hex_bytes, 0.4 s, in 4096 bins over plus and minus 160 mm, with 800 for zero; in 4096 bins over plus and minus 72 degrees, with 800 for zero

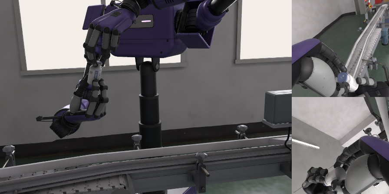R -235 209 1259, 34 -94 -4, 71 29 -64, 37, tips 25 50 218, 43 113 219, 10 114 220, -18 75 98, -39 74 89. L -207 118 1255, -29 96 4, 50 11 86, 30, tips 26 -53 217, 41 -109 219, 11 -109 219, -18 -75 98, -39 -74 89. Camera 1391, -1 22 98, 100 3 0

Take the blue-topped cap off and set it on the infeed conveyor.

7FF800800800800800DE58008008008008008008008008008008008008008008007F380A7F87EF7FB421E89800800800800800800800800800800800800800800800
